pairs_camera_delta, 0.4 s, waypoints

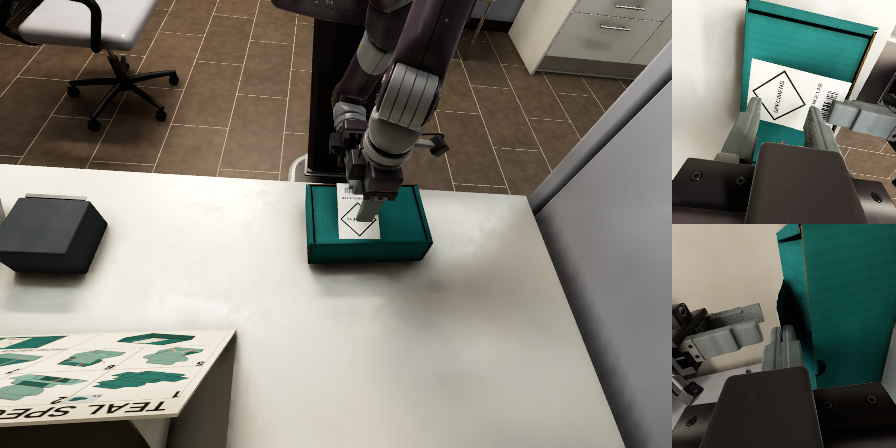R 38 -77 676, 5 90 -44, -12 44 89, 0. L 48 -38 609, -17 51 84, -8 -86 51, 47. Base. Camera 607, 10 -55 -83

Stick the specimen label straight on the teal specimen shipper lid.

R: position x=+0 y=+1 z=+3 rotation rx=+0.2 ry=-0.1 rz=+0.0 grip=+1 | L: position x=+0 y=+0 z=+0 rotation rx=-0.1 ry=-0.2 rz=+0.2 | base forward=+0 left=+0 turn_left=+0.0
